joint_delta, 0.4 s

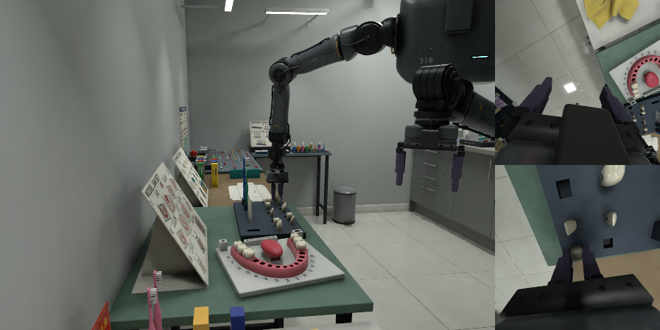R joints -9 80 -101 74 20 5 -122, -74 -642 45, 0 0 -100, 59 -80 0, 22. L joints 23 -10 -37 91 15 -115 24, 462 -33 299, 0 0 -100, 0 -100 0, 94. Torso joints 680. Base. Camera 1256 -13 467, -85 -50 -18, -51 86 -1

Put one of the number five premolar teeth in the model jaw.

R501572502591495485497478 L500500500500500500500500
